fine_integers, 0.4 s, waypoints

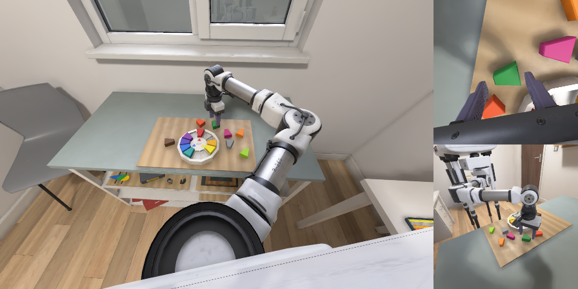R 795 -93 56, 0 0 -100, -96 -29 0, 58. Camera 244 -12 555, 61 -10 -79, -16 -99 0
79517,-9344,5649,-25237,18681,19,5827

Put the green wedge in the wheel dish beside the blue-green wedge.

79418,-9429,3527,-25319,18568,19,5827
